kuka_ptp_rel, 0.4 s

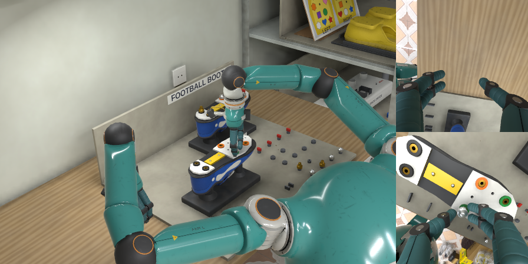R joints 139 35 -71 83 -71 102 -58, 469 53 173, 0 0 -100, 76 -65 0, 20, tips 0 -19 146, 12 18 146, -12 18 146. L joints 141 122 -83 114 -68 112 49, 349 458 177, 0 -1 -100, 91 41 0, 62, tips 0 40 145, 12 -39 146, -12 -39 147. Torso joints 333. Base. Camera -741 850 1076, 76 -42 -50, -51 -86 -5

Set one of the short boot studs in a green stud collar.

R: PTP_REL {A1 0.56, A2 0.51, A3 -0.58, A4 0.59, A5 0.29, A6 -0.43, A7 -45.37}
R: GRIP(19.7)
L: PTP_REL {A1 0.08, A2 -0.03, A3 0.14, A4 -0.05, A5 0.05, A6 0.15, A7 0.04}
L: GRIP(62.8)
